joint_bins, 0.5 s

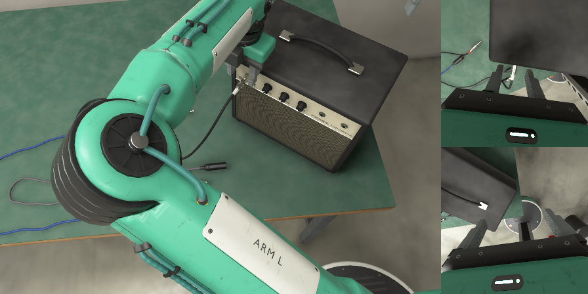R joints 123 10 -97 75 -58 97 -115, 578 29 435, 0 0 -100, 0 -100 0, 110. L joints -42 135 35 96 121 -73 -9, 599 366 266, 0 1 -100, -63 -77 -1, 42. Torso joints 632. Camera 145 432 880, 43 -1 -90, -9 -100 -3

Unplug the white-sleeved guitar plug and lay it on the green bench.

128 128 128 128 128 128 128 255 121 129 126 129 125 135 131 97 128
